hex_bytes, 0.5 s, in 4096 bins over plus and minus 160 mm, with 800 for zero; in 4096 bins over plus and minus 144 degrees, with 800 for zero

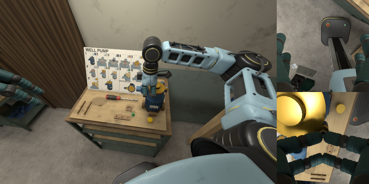R 48 380 328, 1 100 0, 1 0 -100, 0, tips 19 -8 109, 19 9 109, -19 5 107, -19 -6 107. L -305 186 123, 0 100 0, 91 0 41, 112, tips 19 66 131, 19 -66 131, -19 -66 131, -19 66 131. Base. Head -24 49. Camera 1391, 0 75 66, 100 0 0

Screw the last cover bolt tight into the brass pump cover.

84B750804800802A99FEC800800800800800800800800800800800800800800800800800800000800800800800800800800800800800800800800800800800800
